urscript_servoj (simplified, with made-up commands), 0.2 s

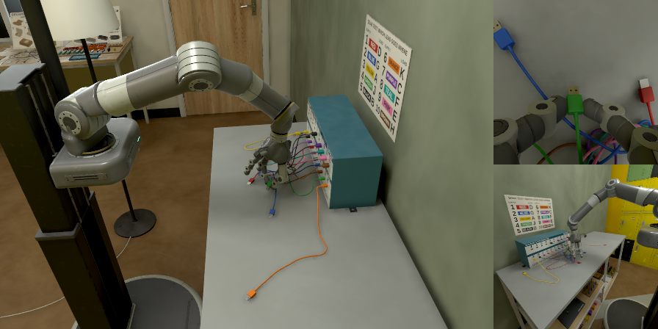R joints 19 64 45 92 149 -67 116, 594 117 58, -17 -3 -99, -60 80 8, 12, tips 0 -20 176, 30 96 176, 0 16 178, -30 94 176. Torso joints 890. Base. Camera 510 -1015 893, 0 83 -55, 100 -4 -5
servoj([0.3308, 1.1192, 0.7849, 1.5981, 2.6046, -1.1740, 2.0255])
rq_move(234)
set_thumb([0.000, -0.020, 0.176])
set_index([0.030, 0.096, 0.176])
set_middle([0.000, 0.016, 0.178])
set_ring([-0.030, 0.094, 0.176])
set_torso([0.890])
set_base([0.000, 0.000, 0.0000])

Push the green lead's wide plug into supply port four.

servoj([0.3337, 1.1113, 0.7929, 1.5956, 2.6186, -1.1904, 2.0266])
rq_move(255)
set_thumb([0.000, -0.012, 0.173])
set_index([0.030, 0.095, 0.176])
set_middle([0.000, 0.005, 0.174])
set_ring([-0.030, 0.095, 0.176])
set_base([0.000, 0.000, 0.0001])
